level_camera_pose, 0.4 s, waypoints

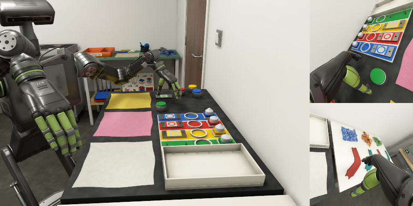R -220 264 440, 0 100 0, 77 0 -64, 96, tips 15 -12 123, 21 106 124, 4 106 125, -13 107 122, -28 104 102. L 62 411 1087, 0 100 -2, -83 1 55, 96, tips 15 12 123, 23 -106 124, 7 -106 126, -10 -40 66, -22 -39 59. Base. Camera 494, -1 38 92, 100 2 0
R445566360500600500577500436096t500500500i500500500m500500500r500500500l500500500 L515603522500600498417501555096t500500500i500500500m500500500r500500500l500500500 B500500500

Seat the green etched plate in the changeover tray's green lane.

L514604549501600501401501512096t500501500
